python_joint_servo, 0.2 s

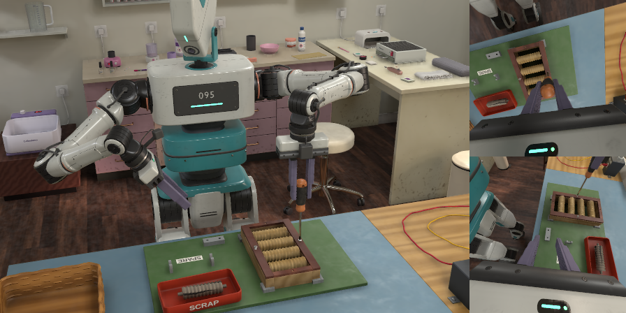R joints 43 50 -34 121 -84 87 -35, 380 -115 167, -2 61 -79, 100 3 0, 43. L joints 107 37 -98 89 103 -92 48, 501 189 208, 0 0 -100, 6 100 0, 29. Torso joints 372. Base. Camera 1748 -248 927, -89 18 -42, 21 98 -3
right.servo_j([0.757, 0.880, -0.586, 2.107, -1.468, 1.517, -0.605])
right.gripper.move(0.043)
left.servo_j([1.863, 0.645, -1.707, 1.557, 1.801, -1.613, 0.843])
left.gripper.move(0.029)
torso.move(0.372)
base.move(0.000, 0.000, 0.000)

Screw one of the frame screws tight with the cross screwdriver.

right.servo_j([0.758, 0.878, -0.588, 2.104, -1.469, 1.518, -0.606])
left.servo_j([1.846, 0.651, -1.699, 1.564, 1.788, -1.610, 0.387])
left.gripper.move(0.000)
